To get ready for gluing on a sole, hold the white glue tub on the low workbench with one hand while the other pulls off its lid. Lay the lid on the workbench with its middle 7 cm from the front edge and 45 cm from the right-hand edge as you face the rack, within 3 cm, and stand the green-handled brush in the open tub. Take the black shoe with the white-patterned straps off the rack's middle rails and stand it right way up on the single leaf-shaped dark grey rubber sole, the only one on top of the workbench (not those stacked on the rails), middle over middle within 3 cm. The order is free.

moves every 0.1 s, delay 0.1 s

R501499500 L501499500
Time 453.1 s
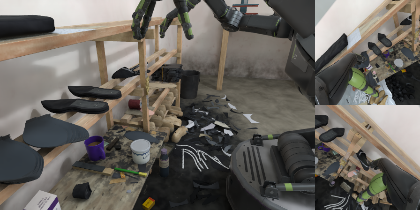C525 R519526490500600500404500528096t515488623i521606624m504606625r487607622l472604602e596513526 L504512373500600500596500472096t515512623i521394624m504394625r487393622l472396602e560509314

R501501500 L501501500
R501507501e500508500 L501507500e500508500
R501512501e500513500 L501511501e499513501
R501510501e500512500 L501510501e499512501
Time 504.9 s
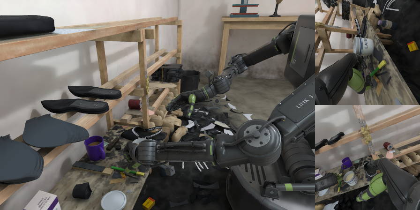C525 R522602447444558441428500569096t515490623i521604624m504604625r487605622l472603603e610568520 L469637398438578508489500401011t517472606i517434608m506457574r490460566l479461560e559571348

L498511500
L498508501
L499506500
L500504500
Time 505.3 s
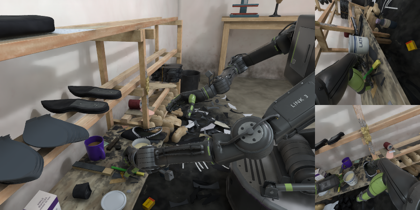C525 R522602447444558441428500569096t515490623i521604624m504604625r487605622l472603603e610568520 L468641398437578508488500401011t517472606i517434608m506457574r490460566l479461560e558572354

L500502501
L500500500
hold
hold
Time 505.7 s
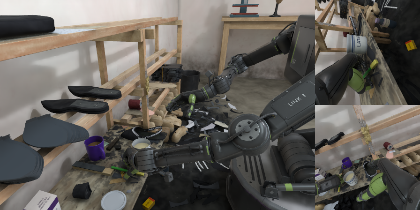C525 R522602447444558441428500569096t515490623i521604624m504604625r487605622l472603603e610568520 L468642398438578508488500401011t517472606i517434608m506457574r490460566l479461560e558572355

hold
hold
hold
L500499499
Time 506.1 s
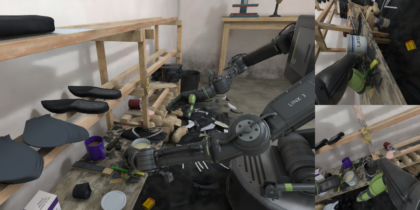C525 R522602447444558441428500569096t515490623i521604624m504604625r487605622l472603603e610568520 L468642398438578508489500401011t517472606i517434608m506457574r490460566l479461560e558572355

hold
hold
hold
hold
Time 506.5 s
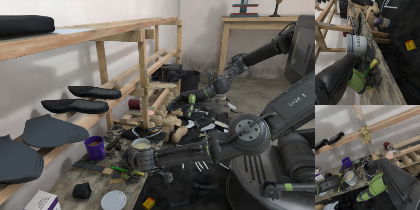C525 R522602447444558441428500569096t515490623i521604624m504604625r487605622l472603603e610568520 L468643398438578508488500401011t517471606i517434608m506457574r490460566l479461560e558571355

hold
hold
hold
hold
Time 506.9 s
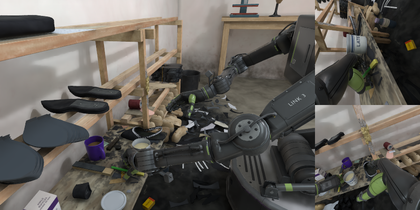C525 R522602447444558441428500569096t515490623i521604624m504604625r487605622l472603603e610568520 L468643398438578507489500401011t517471606i517434608m506457574r490460566l479461560e558571355

hold
Lt501501500
hold
hold
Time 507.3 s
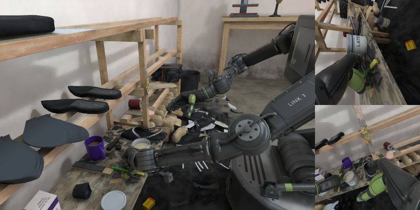C525 R522602447444558441428500569096t515490623i521604624m504604625r487605622l472603603e610568520 L468643398438578507489500401011t517472606i517434608m506457574r490460566l479461560e558571355

Lt500501501
hold
hold
Lt500500501
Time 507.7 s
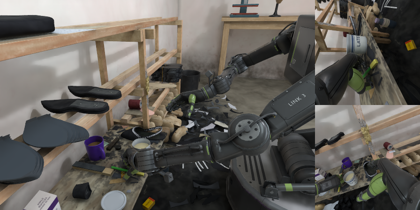C525 R522602447444558441428500569096t515490623i521604624m504604625r487605622l472603603e610568520 L468642398438578508489500401012t518472606i517434608m506457574r490460566l479461560e558571355

hold
hold
hold
hold
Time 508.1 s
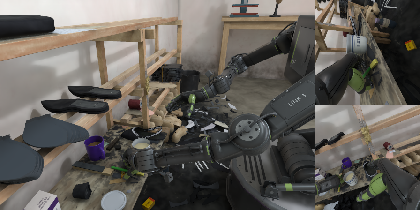C525 R522602447444558441428500569096t515490623i521604624m504604625r487605622l472603603e610568520 L468642398438578507489500401011t517472607i517434608m506457574r490460566l479461560e558571355

hold
hold
hold
Lt500501500
hold
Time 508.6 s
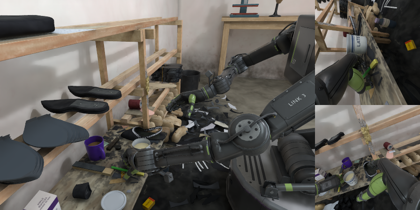C525 R522602447444558441428500569096t515490623i521604624m504604625r487605622l472603603e610568520 L468642398438578507489500401011t517472607i517434608m506457574r490460566l479461560e558571355

hold
hold
hold
hold
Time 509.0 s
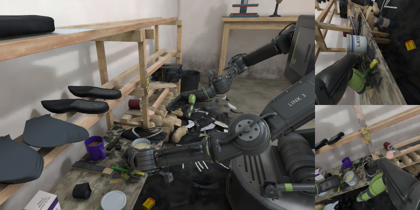C525 R522602447444558441428500569096t515490623i521604624m504604625r487605622l472603603e610568520 L468643398438578507489500401012t517472606i517434608m506457574r490460566l479461560e558571355

hold
hold
hold
Lt500500501
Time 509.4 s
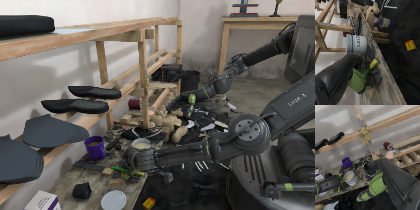C525 R522602447444558441428500569096t515490623i521604624m504604625r487605622l472603603e610568520 L468643398438578507489500401012t517472606i517434608m506457574r490460566l479461560e558571355

hold
hold
hold
hold
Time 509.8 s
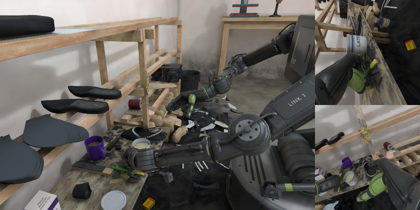C525 R522602447444558441428500569096t515490623i521604624m504604625r487605622l472603603e610568520 L468642398438578507489500401011t517472607i517434608m506457574r490460566l479461560e558571355

Lt501500500
hold
hold
hold
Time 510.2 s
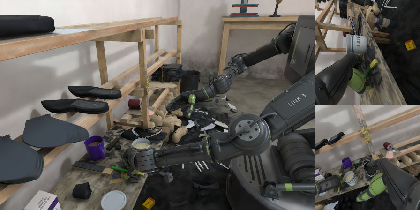C525 R522602447444558441428500569096t515490623i521604624m504604625r487605622l472603603e610568520 L468643398438578507489500401011t517471606i517434608m506457574r490460566l479461560e558571355

hold
hold
Lt501501500
hold
hold
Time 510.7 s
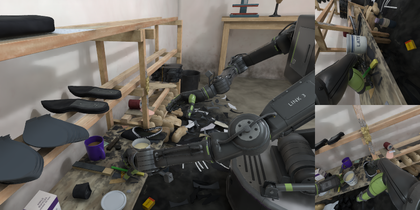C525 R522602447444558441428500569096t515490623i521604624m504604625r487605622l472603603e610568520 L468643398438578507488500401011t517472606i517434608m506457574r490460566l479461560e558571355

hold
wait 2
Lt500497500i500503500
Lt500495500i501505500
L500500500
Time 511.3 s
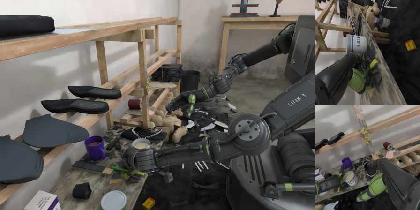C525 R522602447444558441428500569096t515490623i521604624m504604625r487605622l472603603e610568520 L468643398438578507489500401008t517470606i518436608m506457574r490460566l479461560e558571355

Li500505500
Li500505500
Lt500498500
Lt500497500i500504500
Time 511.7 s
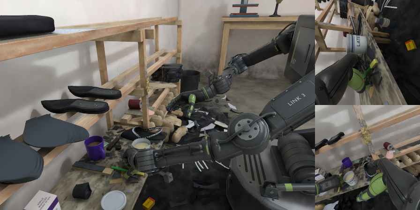C525 R522602447444558441428500569096t515490623i521604624m504604625r487605622l472603603e610568520 L468643398438578508489500401002t517467606i518442607m506457574r490460566l479461560e557571356

Lt500497500i500504500
Lt500497500i500504501
Lt500500499i500501499
Lt501498498i501502498m500500497r500500497l500500498
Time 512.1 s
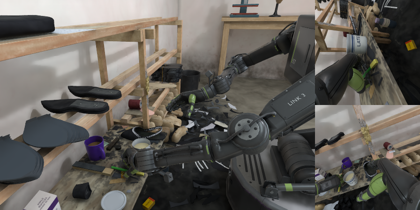C525 R522602447444558441428500569096t515490623i521604624m504604625r487605622l472603603e610568520 L468642398438578508489501401000t517465607i519444608m507457574r490460566l479461560e557571356

hold
Lt501496498i501503499m500500497r500500497l501500497
Lt500497499i500503500m500500497r500500497
Lm500500497r500500497l501500497
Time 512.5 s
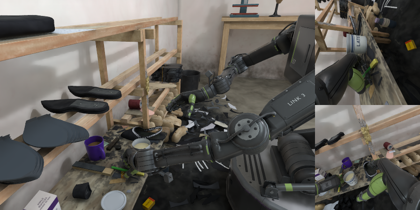C525 R522602447444558441428500569096t515490623i521604624m504604625r487605622l472603603e610568520 L468643398438578508489501401000t518465605i519445607m507457570r490460562l479461557e557571356

Lt500497499m500500497r500500497
hold
Lm500500497r500499498l500499498
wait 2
Lm500499499r499499499l500499499
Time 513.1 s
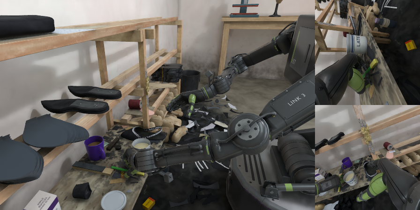C525 R522602447444558441428500569096t515490623i521604624m504604625r487605622l472603603e610568520 L468643398438578508488500401000t517465606i519445607m507456565r490459558l479459553e557571356

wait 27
L501499500
L501497500
L500495500
L500492500t501498500i500502499r500499500
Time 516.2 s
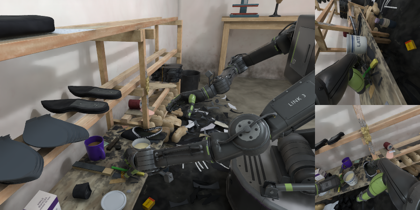C525 R522602447444558441428500569096t515490623i521604624m504604625r487605622l472603603e610568520 L468642398438578507489500401000t517465606i519445608m507456564r490459558l479459552e558572354

L500487500m500500502r500499501l500500501e500497485
L501485500r500500502e500496483
L501483500m500500502l500501502
L501483500m500500502
